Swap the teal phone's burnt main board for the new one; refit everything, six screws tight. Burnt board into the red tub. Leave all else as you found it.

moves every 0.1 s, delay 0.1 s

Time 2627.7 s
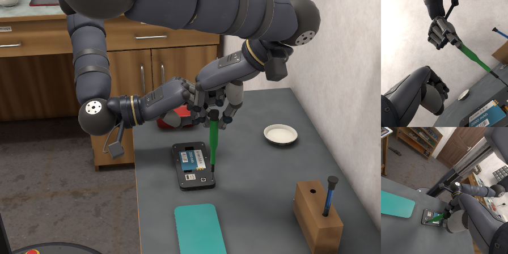C534 R514618429498600508403496525001t514538624i515562625m507545562r490543556l479540552e478542389 L513632458585549519449586506000t521456581i517452624m506456574r490460566l477462560e442594521

R499503498500531500500
R499503499500525500500
R499503499501519500500
R500503499501510500500
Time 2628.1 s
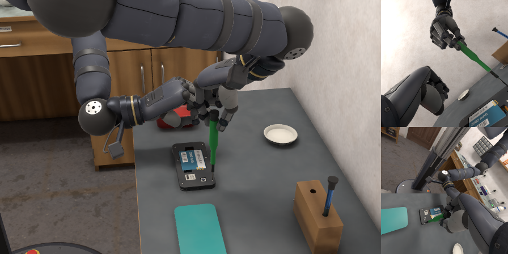C534 R514618429501600508421496561001t514538624i515562625m507545562r490543556l479540552e472543379 L513632458585549519449586506000t521456581i517452624m506456574r490460566l477462560e442594521

R500503500500504500500
hold
hold
R500503499500506500500e497498495
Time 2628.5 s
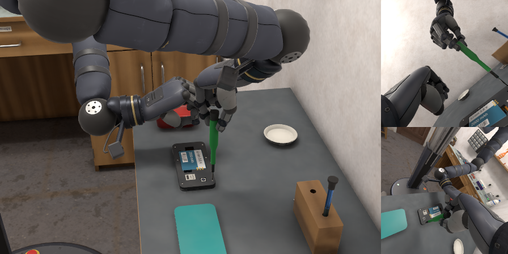C534 R514618429502600508425496566001t514538624i515562625m507545562r490543556l479540552e470544376 L513632458585549519449586506000t521456581i517452624m506456574r490460566l477462560e442594521

R499503499500514500500
R499503498500522500500
R498504498500528500500
R498504498500531500500e480498474
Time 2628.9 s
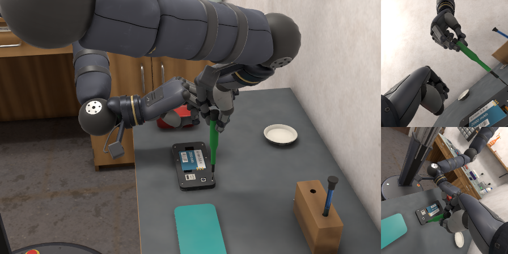C534 R514618429504600507447496585001t514538624i515562625m507545562r490543556l479540552e465543369 L513632458585549519449586506000t521456581i517452624m506456574r490460566l477462560e442594521

R498503499500532500500
R499503499500532500500
R499504500500531500500
R498503500500525500500
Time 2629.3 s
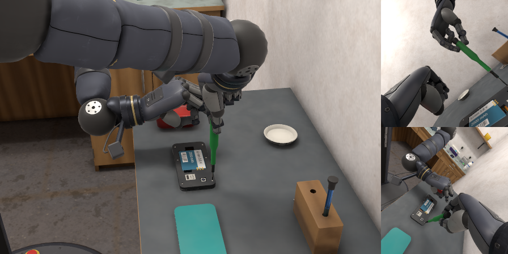C534 R513618428507600505485496599001t514538624i515562625m507545562r490543556l479540552e459542361 L513632458585549519449586506000t521456581i517452624m506456574r490460566l477462560e442594521

R498503500500518500500
R499503500500510500500
hold
hold
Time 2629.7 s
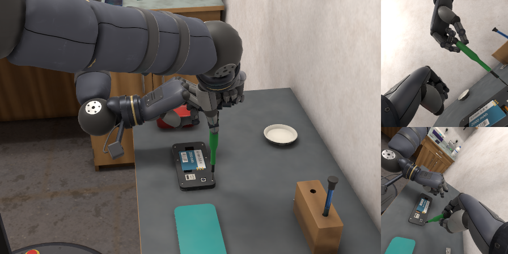C534 R513618428508600504507496600001t514538624i515562625m507545562r490543556l479540552e454540357 L513632458585549519449586506000t521456581i517452624m506456574r490460566l477462560e442594521

R500503499500507500500e499496498
R499504499500514500500
R498504499500520501500
R498504499499525501500
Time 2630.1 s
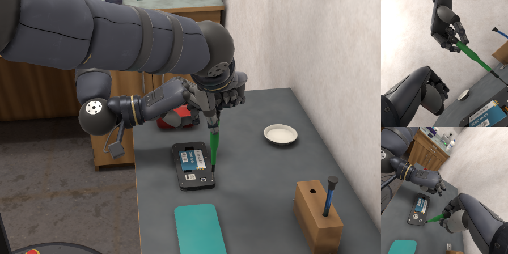C534 R513618428508600502525496597001t514538624i515562625m507545562r490543556l479540552e453538355 L513632458585549519449586506000t521456581i517452624m506456574r490460566l477462560e442594521

R498504500500526500500
R498504501500525500500e490506494
R497504501500525501500e483523495
R498504500500528501500
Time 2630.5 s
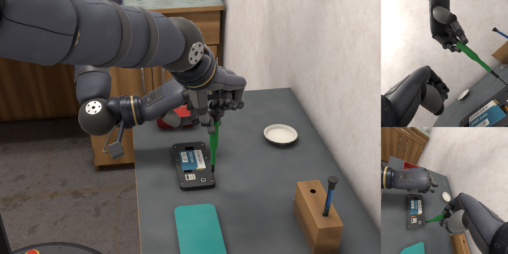C534 R512618429508600499558496581001t514538624i515562625m507545562r490543556l479540552e449539352 L513632458585549519449586506000t521456581i517452624m506456574r490460566l477462560e442594521

R499504499500529500500
R500504500500525500500
R500503500500518500500
R500503500499510500500
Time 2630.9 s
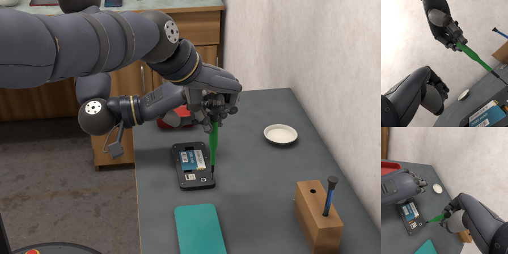C534 R512618429508600497581496558000t513538624i515562625m507545562r490543556l479540552e445546353 L513632458585549519449586506000t521456581i517452624m506456574r490460566l477462560e442594521

hold
hold
hold
R499502499
R500502498
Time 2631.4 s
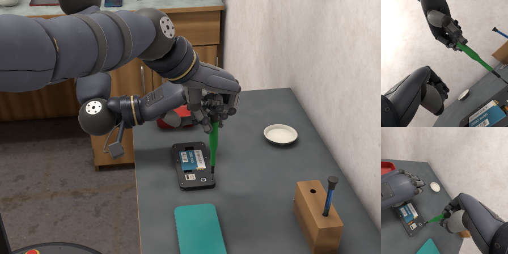C534 R512618429508600496584496554001t514538624i515562625m507545562r490543556l479540552e444548353 L513632458585549519449586506000t521456581i517452624m506456574r490460566l477462560e442594521

R500501498
R500500499
R500498499
R500496500500498500500
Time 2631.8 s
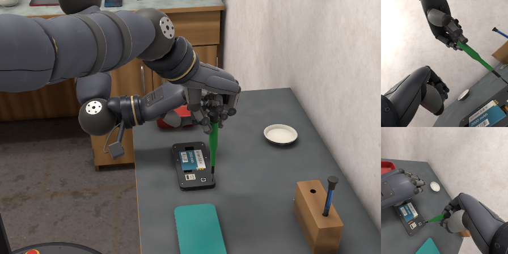C534 R512618428507600496584496554001t514538624i515562625m507545562r490543556l479540552e444548353 L513632458585549519449586506000t521456581i517452624m506456574r490460566l477462560e442594521

R500495502500489500500
R500496503500479500500
R500498501500475500500e512473497
R500499500501474500500
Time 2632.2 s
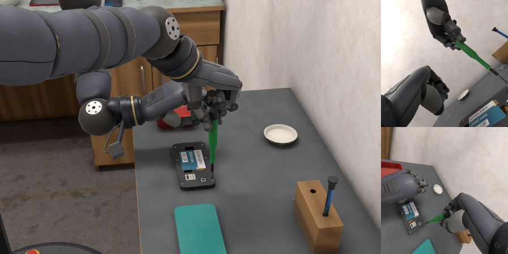C534 R512616429508600497571496570001t514538624i515562625m507545562r490543556l479540552e447541352 L513632458585549519449586506000t521456581i517452624m506456574r490460566l477462560e442594521

R502499499501475500500
R502500499500475500500
R501500499500474500500
R500500500500472500500
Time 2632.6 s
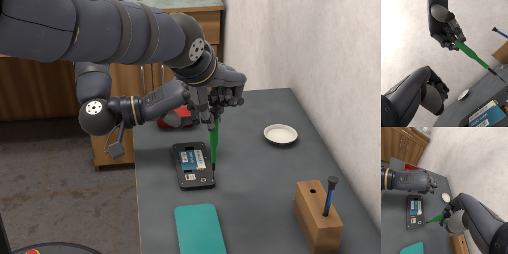C534 R512616428509600500545496589001t514538624i515562625m507545562r490543556l479540552e451535353 L513632458585549519449586506000t521456581i517452624m506456574r490460566l477462560e442594521

R500499501500470500500e510508510
R500499500500468501500
R502499501500460500500
R502501501500451500500
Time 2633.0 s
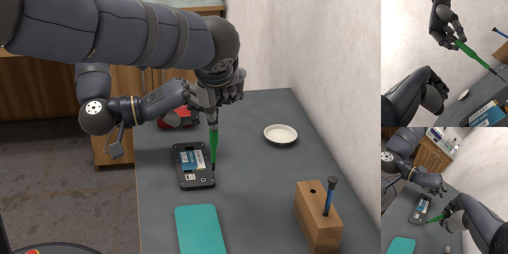C534 R513616428508600503504496600001t514538624i515562625m507545562r490543556l479540552e455538357 L513632458585549519449586506000t521456581i517452624m506456574r490460566l477462560e442594521

R502500502500446500500e535507540
R502500502500445501500
R502499502500445500500
R501500502499445500500e531496550
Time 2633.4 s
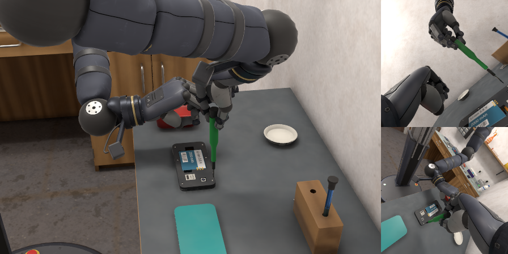C534 R513616429503600509434495575001t514538624i515562625m507545562r490543556l479540552e468541372 L513632458585549519449586506000t521456581i517452624m506456574r490460566l477462560e442594521

R501500501499445500500
R502500501499447500500
R501500501499456499500
R501500500498468499500e508493520
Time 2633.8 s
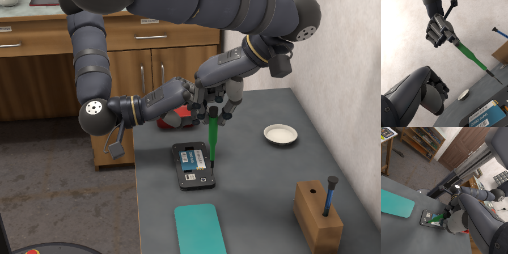C534 R514616430495599509400495505001t514538624i515562625m507545562r490543556l479540552e479541391 L513632458585549519449586506000t521456581i517452624m506456574r490460566l477462560e442594521

R500501499498483499500
R500502500499494500500
hold
R500502500
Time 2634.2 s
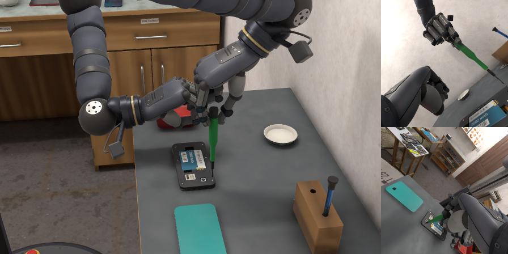C534 R514616430494600506403495475001t514538624i515562625m507545562r490543556l479540552e481539397 L513632458585549519449586506000t521456581i517452624m506456574r490460566l477462560e442594521

hold
hold
hold
R500499500500500499500
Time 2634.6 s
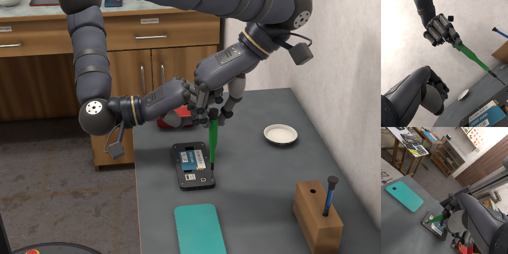C534 R514617430493600506403495476001t514538624i515562625m507545562r490543556l479540552e481539397 L513632458585549519449586506000t521456581i517452624m506456574r490460566l477462560e442594521

R500500500499500499500
hold
hold
hold
hold
